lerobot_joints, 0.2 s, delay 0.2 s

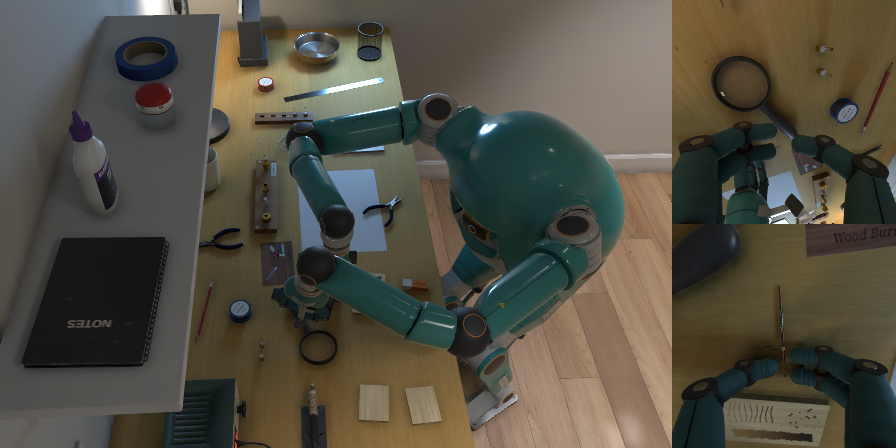R joints 109 51 -65 107 -94 95 18, 489 -66 0, 1 0 -100, -47 -88 -1, 12, tips 0 -15 130, 12 14 130, -12 14 131. L joints 116 40 -53 70 -90 93 12, 620 5 98, 0 -31 -95, 72 -65 22, 14, tips 0 16 129, 12 -15 131, -12 -15 131. Torso joints 278. Base. Camera 1008 780 1294, -36 -58 -73, -86 51 1
{"right_j1.pos": 108.7, "right_j2.pos": 50.7, "right_j3.pos": -65.0, "right_j4.pos": 107.0, "right_j5.pos": -94.5, "right_j6.pos": 95.2, "right_j7.pos": 17.6, "right_grip.pos": 9, "right_thumb_x.pos": 0.0, "right_thumb_y.pos": -14.9, "right_thumb_z.pos": 129.8, "right_index_x.pos": 11.5, "right_index_y.pos": 13.9, "right_index_z.pos": 130.2, "right_middle_x.pos": -11.5, "right_middle_y.pos": 13.8, "right_middle_z.pos": 130.5, "left_j1.pos": 115.9, "left_j2.pos": 40.0, "left_j3.pos": -52.7, "left_j4.pos": 70.1, "left_j5.pos": -89.6, "left_j6.pos": 93.3, "left_j7.pos": 11.8, "left_grip.pos": 11, "left_thumb_x.pos": 0.0, "left_thumb_y.pos": 16.1, "left_thumb_z.pos": 129.4, "left_index_x.pos": 11.5, "left_index_y.pos": -15.0, "left_index_z.pos": 130.7, "left_middle_x.pos": -11.5, "left_middle_y.pos": -15.1, "left_middle_z.pos": 130.7, "t1.pos": 278.0, "forward.pos": 0.0, "left.pos": 0.0, "turn_left.pos": 0.0}

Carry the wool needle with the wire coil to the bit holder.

{"right_j1.pos": 108.7, "right_j2.pos": 50.7, "right_j3.pos": -65.0, "right_j4.pos": 107.0, "right_j5.pos": -94.5, "right_j6.pos": 95.2, "right_j7.pos": 17.6, "right_grip.pos": 0, "right_thumb_x.pos": 0.0, "right_thumb_y.pos": -7.4, "right_thumb_z.pos": 129.3, "right_index_x.pos": 11.5, "right_index_y.pos": 5.6, "right_index_z.pos": 130.4, "right_middle_x.pos": -11.5, "right_middle_y.pos": 5.6, "right_middle_z.pos": 130.5, "left_j1.pos": 115.9, "left_j2.pos": 40.0, "left_j3.pos": -52.7, "left_j4.pos": 70.1, "left_j5.pos": -89.6, "left_j6.pos": 93.3, "left_j7.pos": 11.8, "left_grip.pos": 11, "left_thumb_x.pos": 0.0, "left_thumb_y.pos": 16.0, "left_thumb_z.pos": 129.4, "left_index_x.pos": 11.5, "left_index_y.pos": -14.8, "left_index_z.pos": 130.6, "left_middle_x.pos": -11.5, "left_middle_y.pos": -16.0, "left_middle_z.pos": 130.9, "t1.pos": 278.0, "forward.pos": 0.0, "left.pos": 0.0, "turn_left.pos": 0.0}
